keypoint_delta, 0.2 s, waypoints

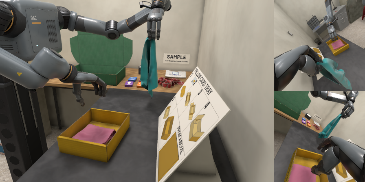R -178 280 665, 15 97 18, 62 -24 75, 62, tips 17 8 124, 27 86 125, 6 86 125, -16 87 121. L 73 73 927, 0 100 -1, 19 1 98, 0, tips 17 -43 121, 24 -57 124, 6 -55 123, -13 -52 121. Base. Camera 444, 0 35 93, 100 -1 0

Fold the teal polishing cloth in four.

R500500500t500501500i500499500m500500500r500500500 L500500500t503487495i499510497m500502499r500500500 B500500500
